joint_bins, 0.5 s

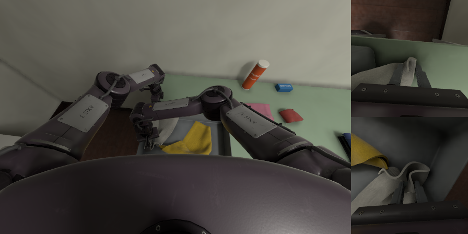R joints 67 -15 -109 70 -69 -16 158, 326 150 37, -1 3 -100, -29 96 3, 24. L joints 75 -2 -129 28 -58 26 35, 598 124 26, -5 0 -100, 99 -13 -5, 31. Torso joints 814. Base. Head 0 62. Camera 121 2 725, 47 0 -89, 0 -100 0

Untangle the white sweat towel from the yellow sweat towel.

128 129 128 129 128 128 128 56 127 125 126 124 128 131 128 71 128 128 128 128 128 128
